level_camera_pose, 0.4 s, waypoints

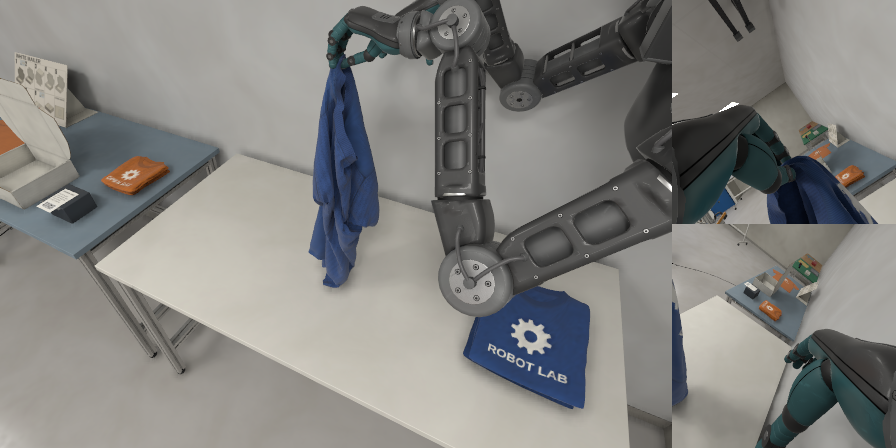R 167 322 927, 0 100 0, -89 0 45, 96, tips 15 -12 123, 21 106 124, 4 106 125, -13 107 122. L 11 248 700, -55 76 34, 65 65 -39, 0, tips 16 -40 123, 20 -55 125, 4 -53 124, -12 -49 122. Base. Camera 1745, 0 69 73, 100 0 0
R542580482500600500411500545096t500500500i500500500m500500500r500500500 L503562425445576534565565461000t500500500i500500500m500500500r500500500 B500500500

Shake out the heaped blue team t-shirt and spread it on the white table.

Lt504466481i500522489m501508496r499499499
